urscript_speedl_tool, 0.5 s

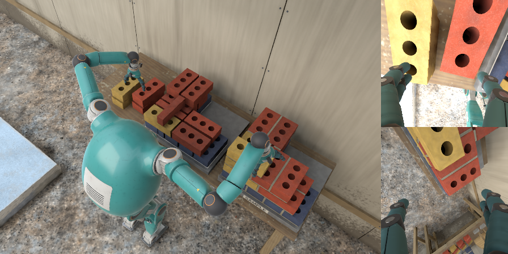R 393 1238 707, 36 93 5, 83 -35 44, 126, tips 0 -75 146, 12 74 147, -12 74 147. L -306 1504 1444, -5 100 2, 86 6 -51, 121, tips 0 70 145, 12 -68 147, -12 -68 147. Base. Camera 1704, 3 80 59, 100 -4 0

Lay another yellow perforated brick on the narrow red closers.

speedl(in_tool([0.000, 0.000, 0.000, 0.00, 0.00, 0.00]), a=5) # right
rq_move(0) # right
set_thumb([0.000, 0.000, 0.000]) # right
set_index([0.000, 0.000, 0.000]) # right
set_middle([0.000, 0.000, 0.000]) # right
speedl(in_tool([0.054, -0.173, 0.059, 0.00, 0.01, 0.18]), a=5) # left
rq_move(10) # left
set_thumb([0.000, 0.000, 0.000]) # left
set_index([0.000, 0.000, 0.000]) # left
set_middle([0.000, 0.000, 0.000]) # left
set_base([0.000, 0.000, 0.000])
